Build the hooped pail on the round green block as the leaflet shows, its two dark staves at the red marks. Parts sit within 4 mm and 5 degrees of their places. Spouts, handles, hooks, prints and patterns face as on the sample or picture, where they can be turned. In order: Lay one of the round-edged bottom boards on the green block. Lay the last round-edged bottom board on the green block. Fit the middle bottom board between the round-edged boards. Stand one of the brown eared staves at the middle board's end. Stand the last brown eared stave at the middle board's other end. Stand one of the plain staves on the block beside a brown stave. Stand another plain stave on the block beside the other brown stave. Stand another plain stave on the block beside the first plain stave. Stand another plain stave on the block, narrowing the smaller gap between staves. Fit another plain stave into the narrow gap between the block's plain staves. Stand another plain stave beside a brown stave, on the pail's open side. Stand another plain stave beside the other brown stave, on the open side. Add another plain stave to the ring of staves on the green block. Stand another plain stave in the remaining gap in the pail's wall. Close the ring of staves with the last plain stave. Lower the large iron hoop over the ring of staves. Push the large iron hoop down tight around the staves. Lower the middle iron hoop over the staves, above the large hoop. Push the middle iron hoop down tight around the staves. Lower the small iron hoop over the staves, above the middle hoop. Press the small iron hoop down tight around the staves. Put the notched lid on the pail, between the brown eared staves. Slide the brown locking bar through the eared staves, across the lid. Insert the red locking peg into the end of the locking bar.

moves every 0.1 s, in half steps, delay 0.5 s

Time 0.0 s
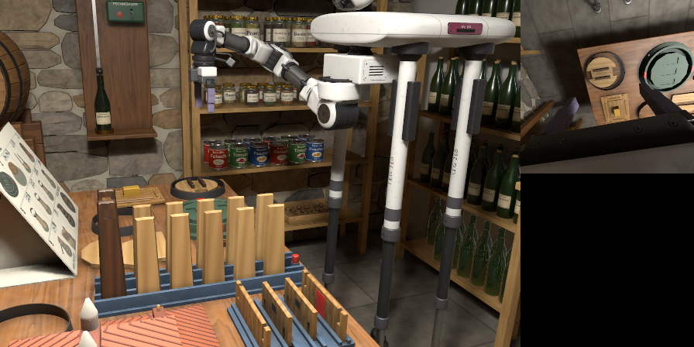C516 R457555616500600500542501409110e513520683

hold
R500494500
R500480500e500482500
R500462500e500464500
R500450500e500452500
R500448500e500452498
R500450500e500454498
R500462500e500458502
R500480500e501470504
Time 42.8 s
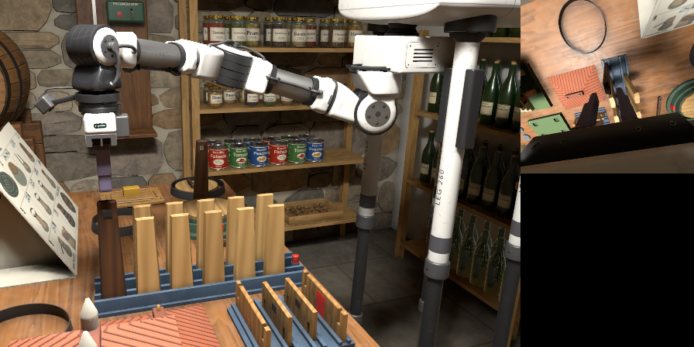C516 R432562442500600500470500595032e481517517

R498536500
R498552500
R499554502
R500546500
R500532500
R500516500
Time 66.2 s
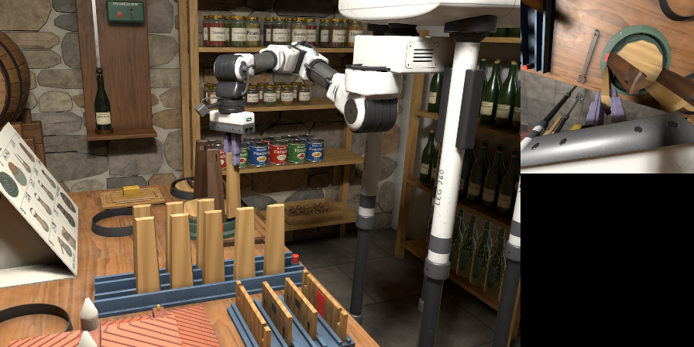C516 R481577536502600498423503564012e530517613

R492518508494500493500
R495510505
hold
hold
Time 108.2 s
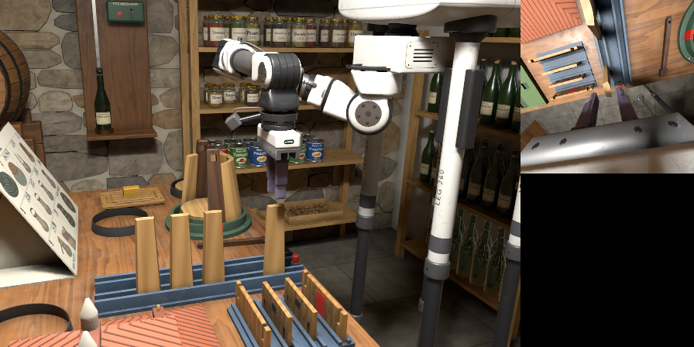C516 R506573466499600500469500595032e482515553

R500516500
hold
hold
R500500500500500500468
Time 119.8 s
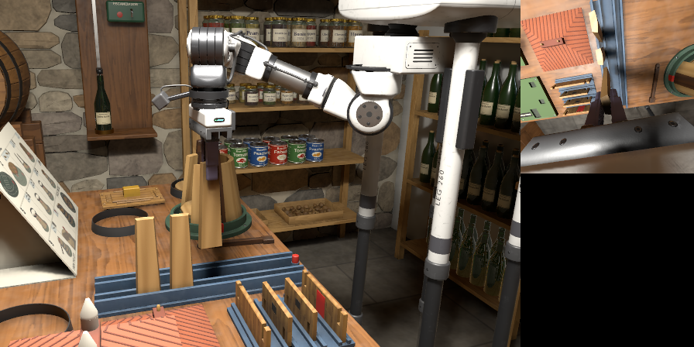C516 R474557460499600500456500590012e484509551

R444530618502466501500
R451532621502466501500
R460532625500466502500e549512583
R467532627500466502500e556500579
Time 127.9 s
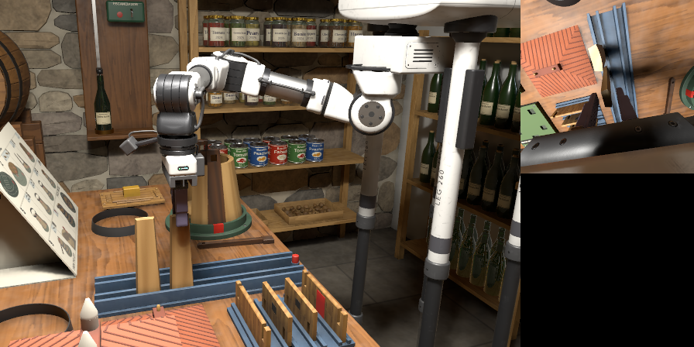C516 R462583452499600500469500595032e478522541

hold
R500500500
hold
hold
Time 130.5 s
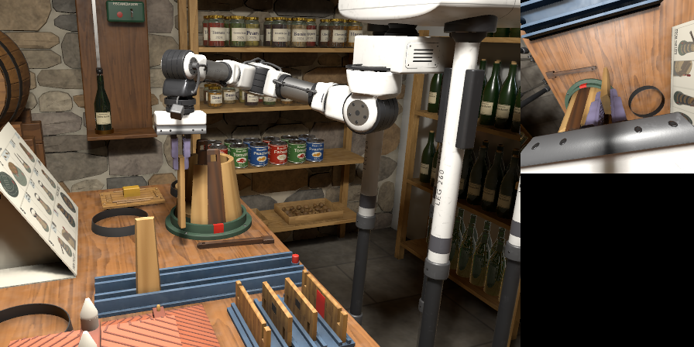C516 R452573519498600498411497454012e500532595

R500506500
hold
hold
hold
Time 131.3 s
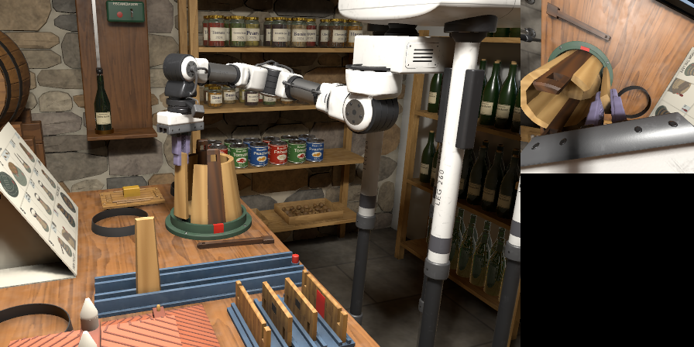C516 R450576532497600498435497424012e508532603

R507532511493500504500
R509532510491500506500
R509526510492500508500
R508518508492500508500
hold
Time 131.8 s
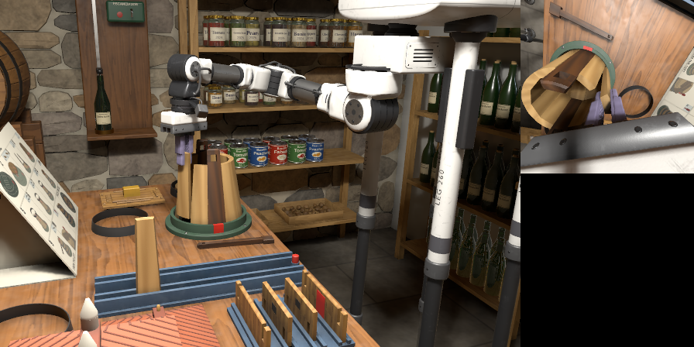C516 R452578535496600496435495424012e512535606

R502502501
R500500500
hold
hold
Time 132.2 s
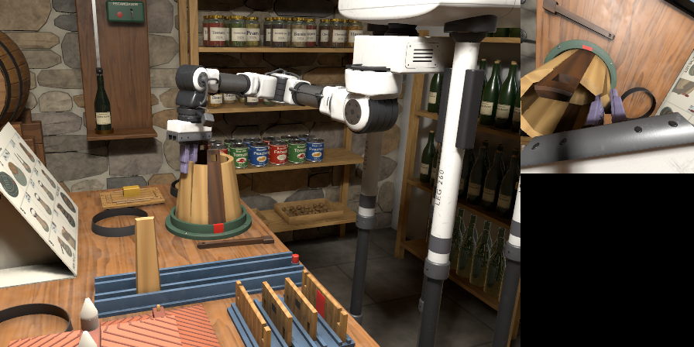C516 R454584537491599490436487424012e518540611

R500500500500500500512
hold
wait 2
R500486502
R503464505
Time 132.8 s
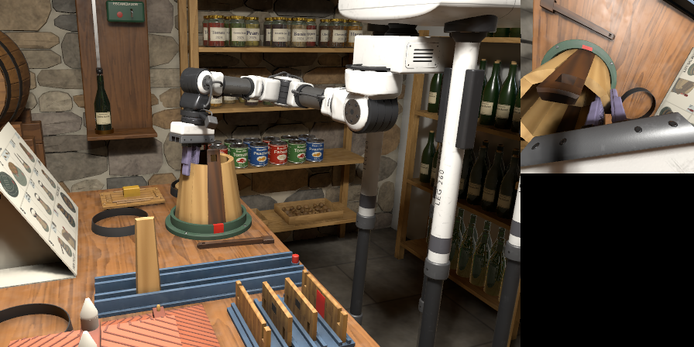C516 R454585537490599489436485424012e519541611

R504442501500504500500
R502432493500508498500
R498442466499524496508
R493466428498548492500
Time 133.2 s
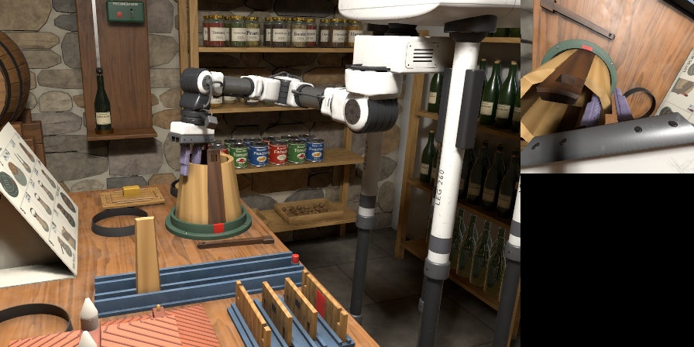C516 R454585537490599489436485424024e519540611

R491488393498570490500
R488498373497582488500
R488500365499588488500
R488498365500592490500
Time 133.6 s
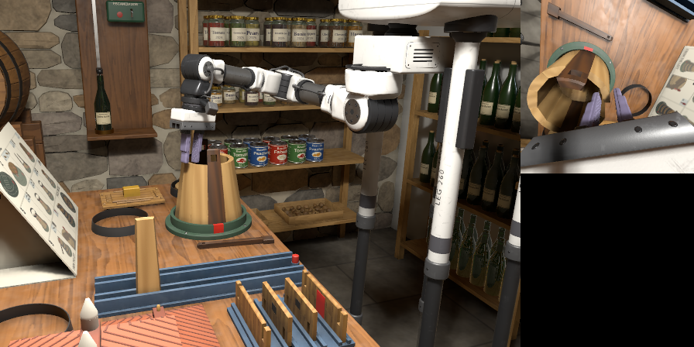C516 R455573537491599489433486427024e517533610

R488498365500592490500
R488498365498592492500
R488498365500592492500
R488498365501592494500
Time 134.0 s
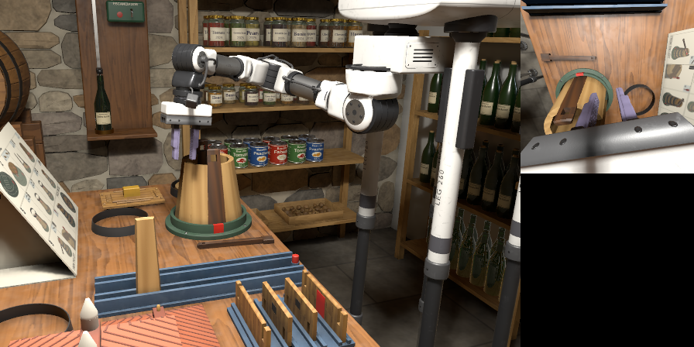C516 R453570515493599492406491468032e500525594

R488498365501590494500
R488498365503590495500
R488498375503584495500
R489500394501572498500
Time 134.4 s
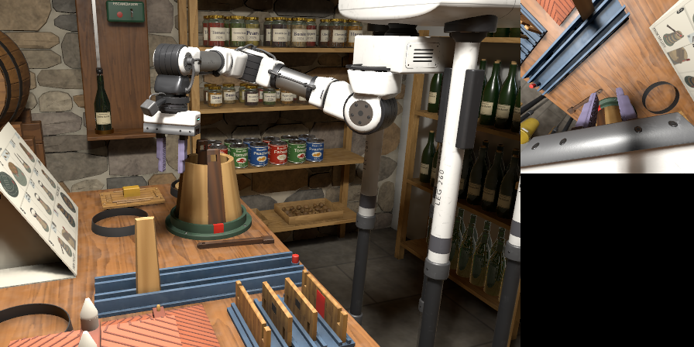C516 R450570487496600495405498531032e487517570

R493508428502552500500
R495516462500528500500
R497518486500512500500
R498512499
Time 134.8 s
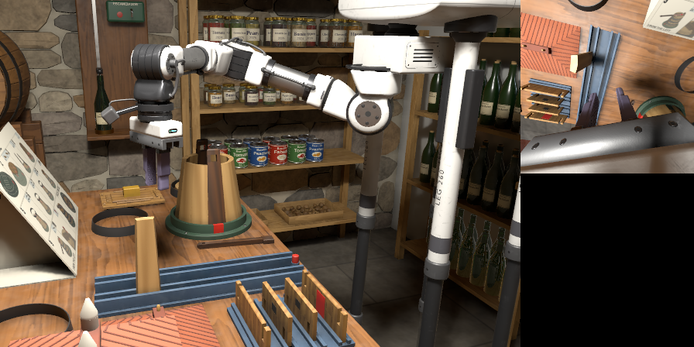C516 R448569460499600499441500581032e480514542

hold
hold
hold
hold
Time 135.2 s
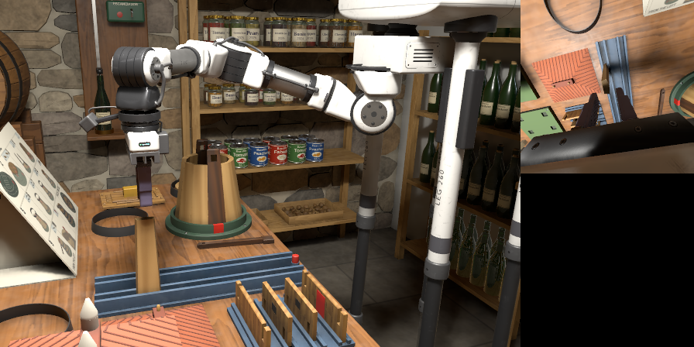C516 R447571447500600500469500595032e479515531

R500518500
R498536500
R499552502
R500554502
R500546500
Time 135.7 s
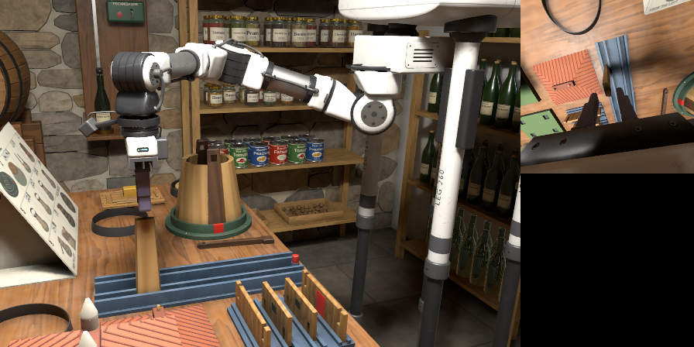C516 R447572447500600500470500595032e479515531

R500532500
R500516500
hold
hold
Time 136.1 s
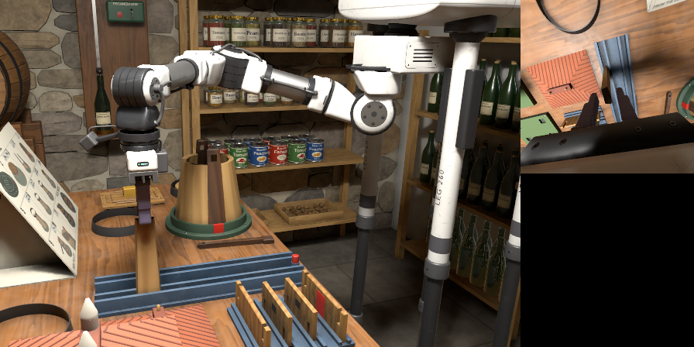C516 R447581447500600500470500595032e478519532

R500498500500500500468
hold
R500500500
hold
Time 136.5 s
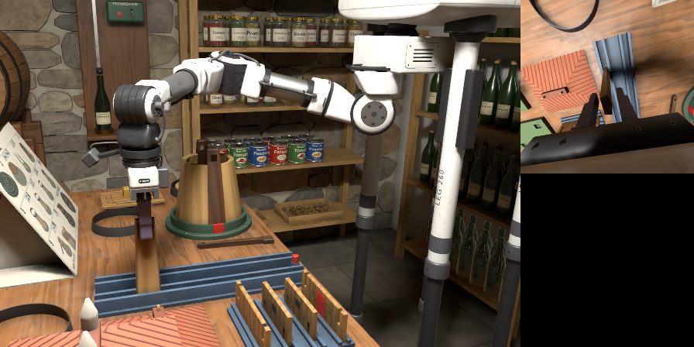C516 R446585447500600500470500595032e478521532

hold
hold
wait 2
R500478500
R500456502500498500500
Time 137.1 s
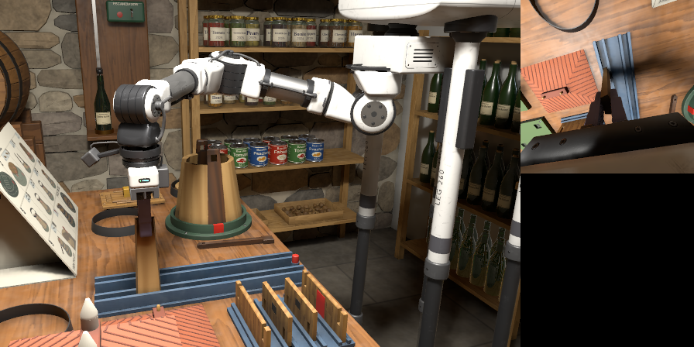C516 R446585447500600500470500595012e478521532

R498438511500490500500
R498440527500480500500
R497454563500466500500
R496472596500456502500
R496484618500448502500
R496486627500444500500
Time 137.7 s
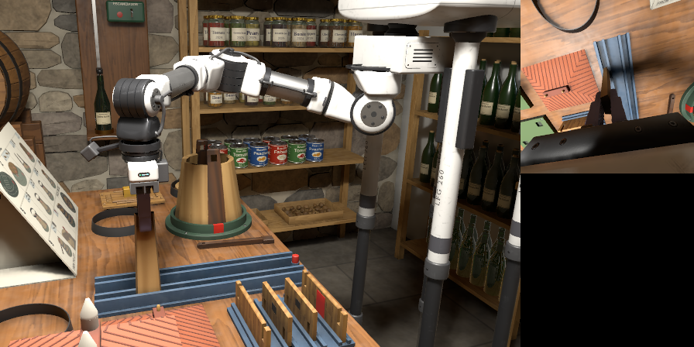C516 R447580447500600500469500595012e479518533

R496486629500444500500
R496484629500444500500
R496484629500444500500
R494486629502444501500
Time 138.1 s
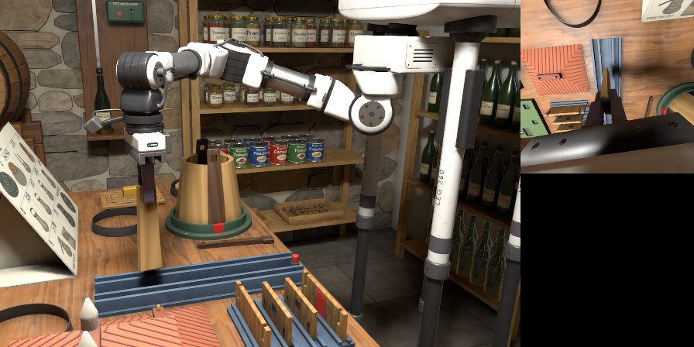C516 R446572461499600500446500584012e481514549

R494486629502444501500e547518593
R494486629502444501500
R496486629500444500500
R496488627500442502500
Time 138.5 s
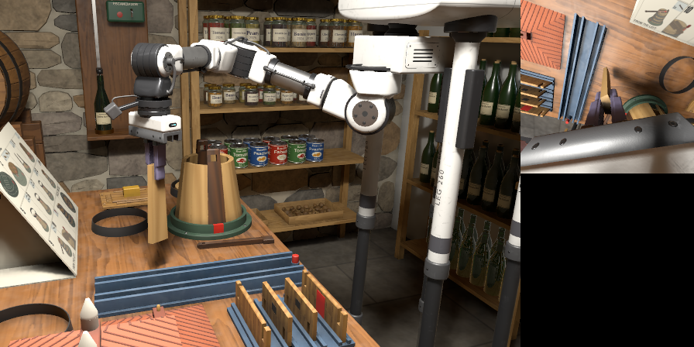C516 R445569487498600499418499557012e488515572

R495496623502442501500
R496512612502442501500
R498538583502450501500
R498558550502460501500
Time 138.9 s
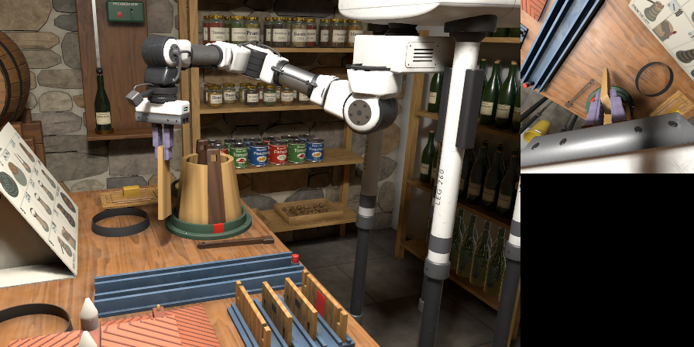C516 R444566514497600499402497521012e499518590

R499556521502474500500
R499538506500488500500
R500518500500496500500
hold
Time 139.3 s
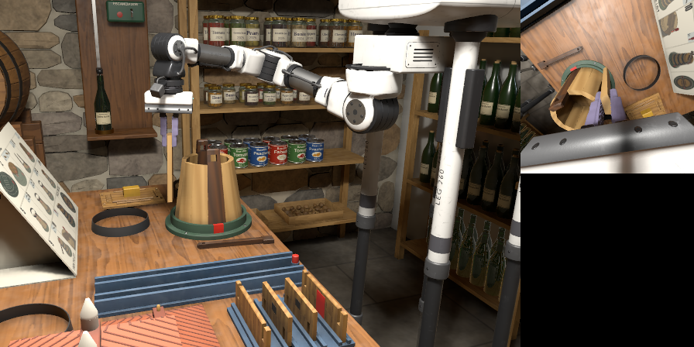C516 R443566538497600499402496481012e509524602

hold
hold
hold
R511500503500500502500
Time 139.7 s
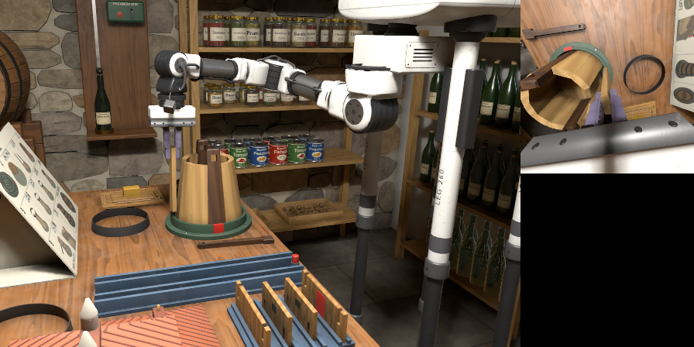C516 R443576542496600499406496466012e511529604

R520502507
R522512507499502504500
R516522506497502505500
R514532505496500507500
R511532503497500511500
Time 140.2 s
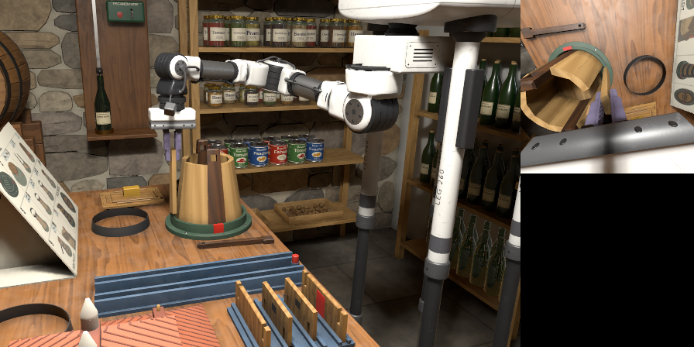C516 R444576542496600499406496466012e511529605

R513526503497500511500
R511518503496500509500
R507510502
R502504501499500502500
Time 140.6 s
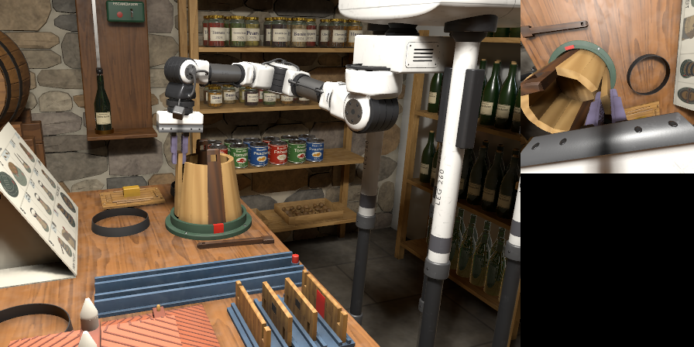C516 R447580544493600497406492466012e516532608

hold
R500500500
hold
R500500500500500500512
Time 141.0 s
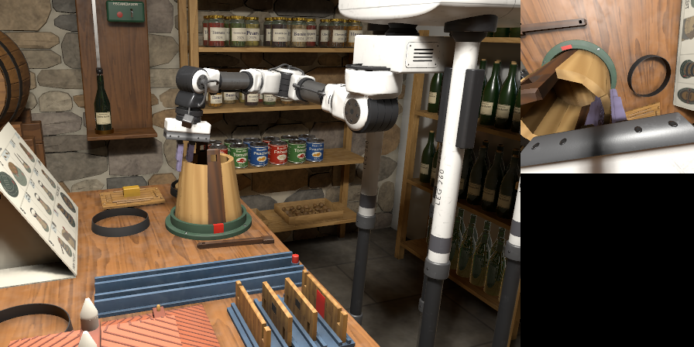C516 R449585544486599495407485467012e520535612

hold
hold
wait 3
R502488501
R505464503
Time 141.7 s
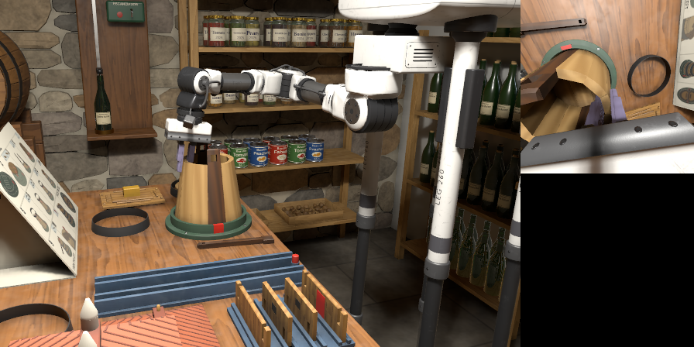C516 R449585544486599495407485467012e520535612

R505436505500502500500
R503416512500504500500
R495426530499514496500
R482458560496526493500
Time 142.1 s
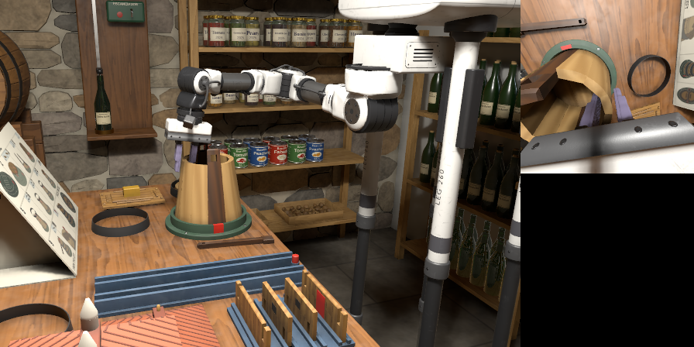C516 R450584544486599495407485467024e521535612

R475496591493540487500
R475526611492550485500
R489540622494558483500
R505546624496562483500
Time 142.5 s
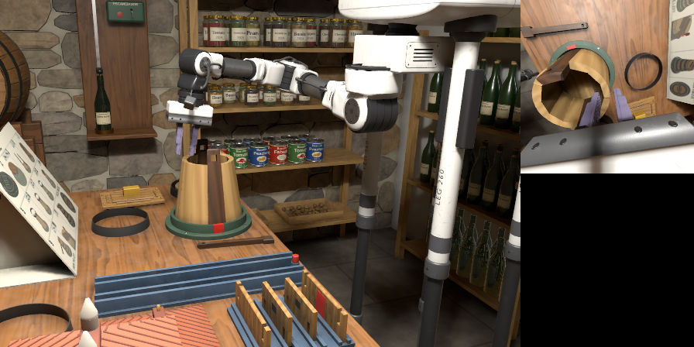C516 R450570547486599496406486470024e522527612

R528548623497562480500e547524524
R545548617498560482500
R561550609500558482500
R573554598502554483500
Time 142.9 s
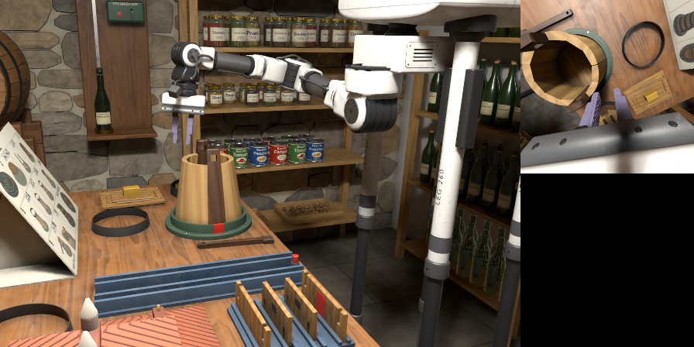C516 R446572568494600494400494503024e527529615

R566564577503544485500
R545578551502528491500
R523576525501514496500
R508556508501506498500
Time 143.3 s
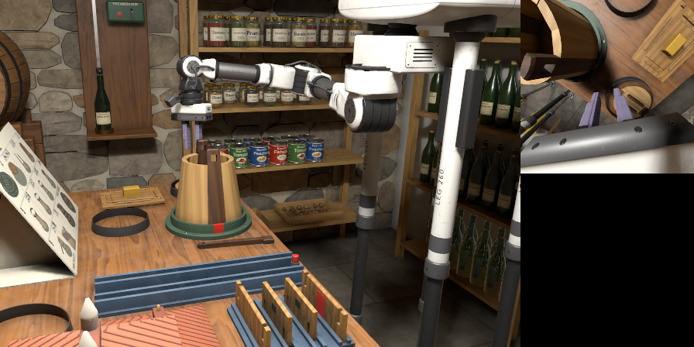C516 R454582592504600492411508545024e538534620

R502530501
R500512500
hold
hold
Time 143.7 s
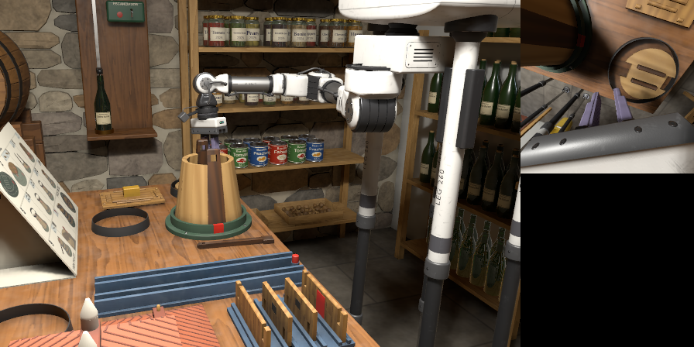C516 R464597603510599491424513564024e548539622

hold
hold
R503524497
R505550497500498500500
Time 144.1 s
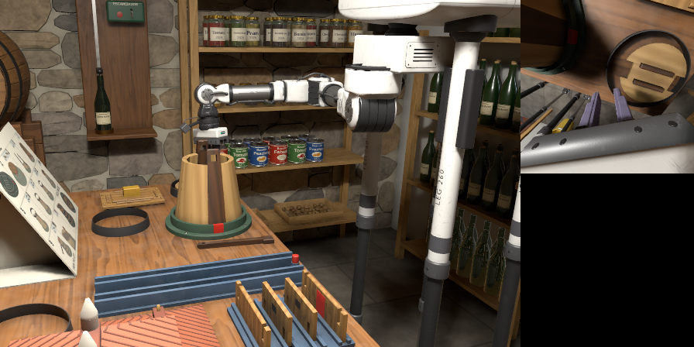C516 R464601603510599491425513565024e548541622

R507574494
R509576494
R507564494
R505542497
R501520498
hold
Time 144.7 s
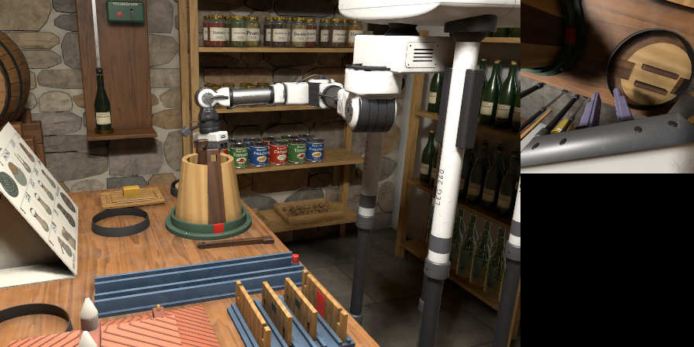C516 R465607603510599491424513564024e548545622

hold
R500500500500500500476
hold
hold
